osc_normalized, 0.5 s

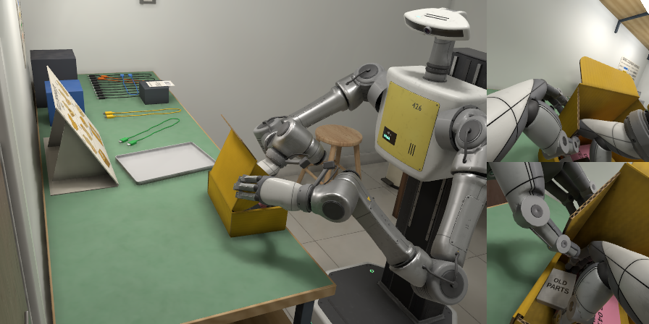R 633 56 836, 3 12 -99, 100 -3 3, 80, tips 11 3 134, 25 99 136, 6 98 136, -12 100 131. L 651 88 935, 8 -86 -50, -95 9 -31, 52, tips 14 -22 133, 26 -89 135, 7 -91 135, -11 -86 131. Base. Camera 1099 1002 1510, -37 -82 -44, -92 38 7

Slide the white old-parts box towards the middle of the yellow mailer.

[0.001, 0.010, -0.001, 0.000, 0.000, 0.000, -0.34, 0.006, 0.049, 0.000, 0.000, -0.038, 0.000, -0.002, -0.056, 0.002, 0.000, -0.050, 0.000, 0.000, 0.003, 0.000, 0.000, 0.000, 0.000, 0.29, 0.000, 0.000, 0.000, 0.000, 0.000, 0.000, 0.000, 0.000, 0.000, 0.000, 0.000, 0.000, 0.000, 0.000, 0.000]
